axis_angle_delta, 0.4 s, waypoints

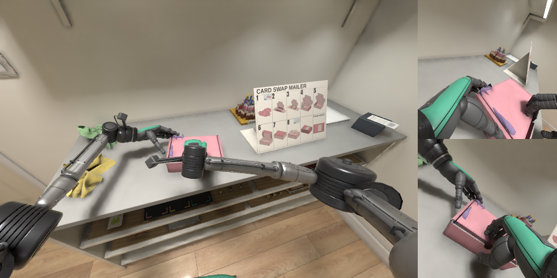R 504 15 80, 23 0 -97, 97 0 23, 40, tips 15 19 124, 21 75 126, 4 74 125, -13 75 122, -27 77 109. L 614 107 79, -36 -79 -50, -91 41 1, 96, tips 15 12 123, 21 -106 124, 4 -106 125, -13 -107 122, -28 -104 102. Base. Head -6 33. Camera 148 -9 493, 75 -8 -66, -10 -99 1

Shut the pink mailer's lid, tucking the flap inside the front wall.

right position: 0.0 0.0 -0.8; rotation: 0.47 0.89 0.02 0.3; gripper: 4.0; thumb: 0.0 0.0 0.0; index: 0.0 0.0 0.0; middle: 0.0 0.1 0.1; ring: 0.0 0.0 0.0; little: 0.0 0.0 0.0
left position: 0.0 0.0 0.0; thumb: 0.0 0.0 0.0; index: 0.0 0.0 0.0; middle: 0.0 0.0 0.0; ring: 0.0 0.0 0.0; little: 0.0 0.0 0.0
base: 0.0 0.0 0.0
head: 0.1 0.0
